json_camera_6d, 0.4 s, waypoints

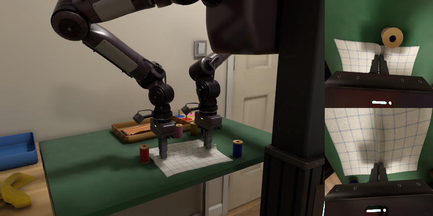R 167 138 937, 3 97 24, -40 -20 89, 2. L 2 160 870, 3 97 24, -41 -21 89, 2. Base. Camera 1164, -2 -97 -24
{"right": {"position": [0.167, 0.138, 0.937], "rotation": [-0.916, 0.124, -0.383, -0.401, -0.204, 0.893], "gripper": 0.002}, "left": {"position": [0.002, 0.160, 0.870], "rotation": [-0.913, 0.122, -0.390, -0.408, -0.211, 0.888], "gripper": 0.002}, "base": [0.000, 0.000, 0.000]}

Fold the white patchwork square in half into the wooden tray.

{"right": {"position": [0.166, 0.085, 0.924], "rotation": [-0.914, 0.115, -0.389, -0.405, -0.202, 0.891], "gripper": 0.000}, "left": {"position": [0.001, 0.107, 0.857], "rotation": [-0.917, 0.113, -0.384, -0.400, -0.219, 0.890], "gripper": 0.000}, "base": [0.000, 0.000, 0.000]}
